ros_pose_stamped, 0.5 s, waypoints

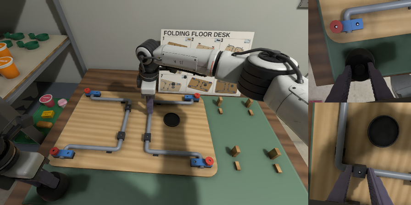R 560 -54 54, 0 0 -100, -98 20 0, 35. L 305 284 68, 0 0 -100, -20 -98 0, 37. Base. Camera 148 -11 540, 66 -10 -74, -14 -99 0
right_pose: {position: {x: 0.5598, y: -0.0545, z: 0.0543}, orientation: {x: 0.631, y: -0.776, z: 0.002, w: 0.001}}
right_gripper: {position: 0.0347}
left_pose: {position: {x: 0.3049, y: 0.2839, z: 0.0685}, orientation: {x: -0.995, y: 0.103, z: 0.000, w: 0.001}}
left_gripper: {position: 0.0370}
base: {forward: 0.0000, left: 0.0000, turn_left: 0.000}

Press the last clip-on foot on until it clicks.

right_pose: {position: {x: 0.5587, y: -0.0545, z: 0.0650}, orientation: {x: 0.631, y: -0.776, z: 0.002, w: 0.001}}
right_gripper: {position: 0.0362}
left_pose: {position: {x: 0.3051, y: 0.2839, z: 0.0688}, orientation: {x: -0.995, y: 0.103, z: 0.000, w: 0.001}}
base: {forward: 0.0001, left: 0.0000, turn_left: 0.000}
